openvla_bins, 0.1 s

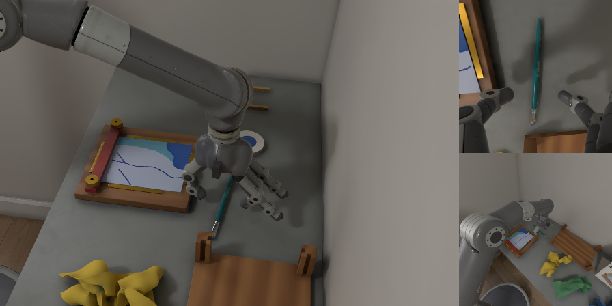R -15 92 1152, -2 72 69, 97 18 -15, 73, tips 0 -48 172, 30 123 158, 0 48 176, -30 122 159. Base. Camera 905, 6 -72 -69

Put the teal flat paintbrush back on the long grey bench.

124 120 120 128 128 128 205 128 120 128 128 128 128 128 135 129 128 128 128 128 128 128
